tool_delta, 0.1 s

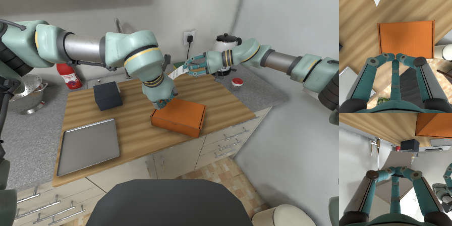R 77 309 552, -88 40 26, -43 -42 -80, 0, tips 0 -8 146, 6 3 146, -8 4 147. L -17 335 375, 17 89 42, 97 -23 9, 4, tips 0 10 146, 8 -5 147, -9 -5 146. Base. Head 0 47. Camera 524, 0 73 68, 100 0 0

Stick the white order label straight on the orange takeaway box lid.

R525527492506496502500t500505498i493497496m508496496 L519468510500500500501t500500500i499500500m500500500 B500500500 E499500
